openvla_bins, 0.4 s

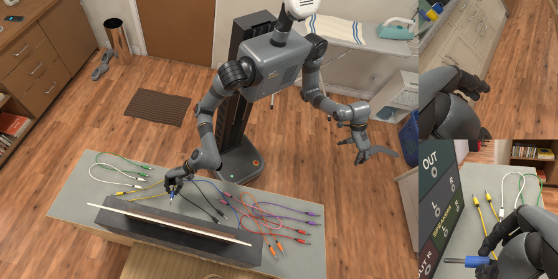R -159 227 986, -13 90 41, -93 -26 26, 1, tips 17 34 123, 25 59 124, 6 45 63, -14 43 56. L 666 62 1070, -5 52 85, -50 -75 43, 96, tips 17 13 122, 29 -106 123, 6 -107 125, -18 -107 121. Base. Camera 1076, 5 -52 -85

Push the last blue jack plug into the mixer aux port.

126 141 120 127 139 144 0 128 125 129 128 131 129 128 128 128 128 128 128 128 128 128 128 128 128 255 128 128 128 128 128 128 128 128 128 128 128 128 128 128 128
